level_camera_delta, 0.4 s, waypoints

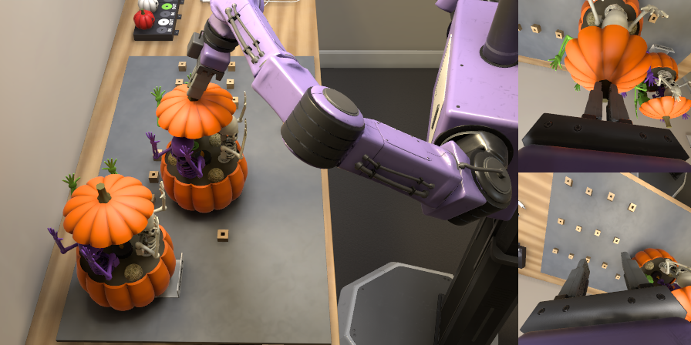R -78 795 1132, 4 100 0, 53 -2 -85, 56. L -137 774 876, -43 90 -1, 2 0 -100, 13. Base. Camera 1100, -1 76 65, 100 2 0

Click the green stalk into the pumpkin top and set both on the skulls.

R500500500 L500513499500500500487 B500500500
